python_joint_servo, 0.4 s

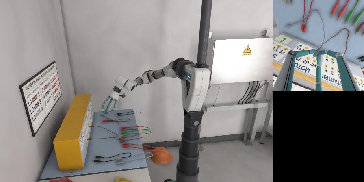R joints 46 56 -58 127 41 -87 -23, 588 -263 1013, 48 -5 -87, 12 99 0, 6, tips 0 -17 199, 4 3 199, -4 3 198. Torso joints 464. Base. Camera 477 1030 1675, -10 -93 -36, -99 11 -3
arm.servo_j([0.798, 0.983, -1.004, 2.209, 0.707, -1.521, -0.400])
arm.gripper.move(0.006)
arm.move_thumb(0.000, -0.017, 0.199)
arm.move_index(0.004, 0.003, 0.199)
arm.move_middle(-0.004, 0.003, 0.198)
torso.move(0.464)
base.move(0.000, 0.000, 0.000)

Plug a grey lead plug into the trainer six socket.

arm.servo_j([0.842, 0.739, -1.107, 1.973, 0.629, -1.468, -0.488])
arm.gripper.move(0.005)
arm.move_thumb(0.000, -0.003, 0.194)
arm.move_index(-0.007, -0.010, 0.192)
arm.move_middle(0.009, -0.005, 0.192)
